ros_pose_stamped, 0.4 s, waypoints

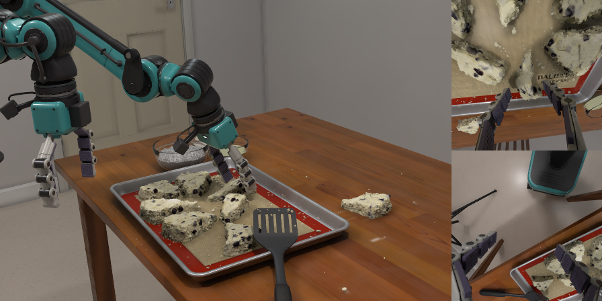R 526 -171 149, 0 0 -100, 0 100 0, 116. L 725 164 40, 24 30 -93, -78 62 0, 71. Camera 1023 -973 528, -26 91 -34, 97 25 -5
right_pose: {position: {x: 0.5256, y: -0.1709, z: 0.1489}, orientation: {x: 0.000, y: -1.000, z: 0.000, w: 0.001}}
right_gripper: {position: 0.1160}
left_pose: {position: {x: 0.7251, y: 0.1638, z: 0.0397}, orientation: {x: -0.426, y: 0.884, z: 0.084, w: 0.173}}
left_gripper: {position: 0.0707}

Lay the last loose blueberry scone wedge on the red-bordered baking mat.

right_pose: {position: {x: 0.5250, y: -0.1710, z: 0.1492}, orientation: {x: 0.000, y: -1.000, z: 0.000, w: 0.000}}
left_pose: {position: {x: 0.7394, y: 0.1617, z: 0.0831}, orientation: {x: -0.521, y: 0.839, z: 0.010, w: 0.156}}
left_gripper: {position: 0.0805}
